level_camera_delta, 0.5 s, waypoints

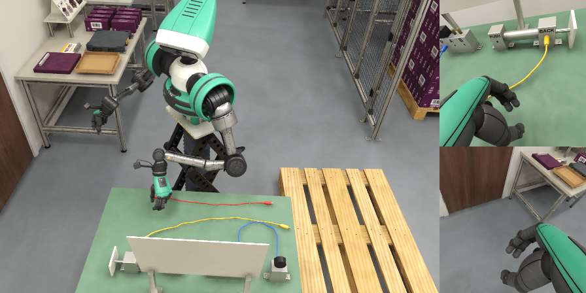R -588 1243 1521, -20 95 -25, -51 12 85, 27, tips 15 26 125, 24 68 126, 6 68 125, -10 40 66, -21 39 60. L -248 1300 1093, -31 95 -4, -49 -13 86, 27, tips 14 -26 124, 24 -67 125, 6 -68 125, -10 -40 66, -21 -40 60. Base. Camera 1380, 2 66 75, 100 -3 0

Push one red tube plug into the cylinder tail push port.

R500500500500500500499t500500500m500500500r500500500l500500500 L512521577484540495500t500500500i500500500m500500500r500500499l500500500 B500500500
